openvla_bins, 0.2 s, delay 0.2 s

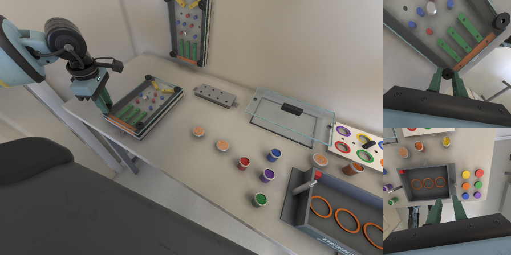R 428 156 192, 0 59 80, 91 32 -24, 26. L -279 -71 516, 0 60 80, -3 80 -60, 24. Base. Camera 429, 0 -60 -80

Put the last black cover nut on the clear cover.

128 128 128 128 128 128 60 128 128 128 128 128 128 37 128 128 128
